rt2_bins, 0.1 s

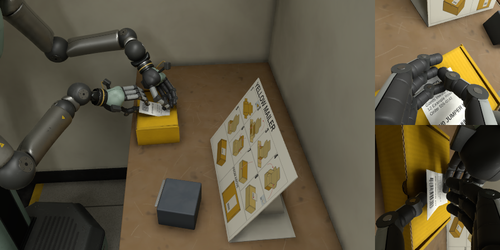R 511 172 114, 75 43 -50, 50 10 86, 27, tips 0 -23 146, 23 21 146, 0 21 146, -23 21 146. L 612 187 101, 55 -54 -64, -49 -83 28, 0, tips 0 9 145, 23 -2 146, 0 -6 148, -23 9 140. Base. Camera 742 -887 942, -4 75 -66, 100 4 -2

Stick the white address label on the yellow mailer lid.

0 128 128 128 128 128 128 201 128 128 128 128 128 128 128 128 128 128 128 128 128 128 128 128 128 128 255 128 128 128 128 128 128 128 128 128 128 128 128 128 128 128
